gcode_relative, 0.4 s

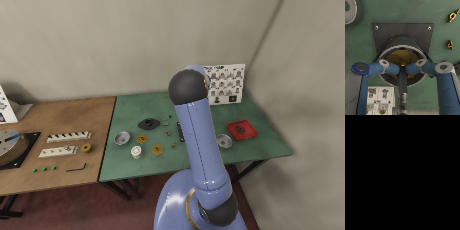R 512 -76 1006, 1 0 -100, 50 86 0, 14, tips 0 -15 131, 14 7 131, -13 7 131. Base. Head -9 49. Camera 17 140 1617, 65 -10 -75, -15 -99 0

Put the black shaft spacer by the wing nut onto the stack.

G91 G1 X0.0 Y0.3 Z-1.3 A0.0 B0.0 C0.0 S18.7
M100 (thumb) 0.0 -6.4 1.6
M100 (index) 7.7 3.6 4.1
M100 (middle) -8.7 4.7 4.0
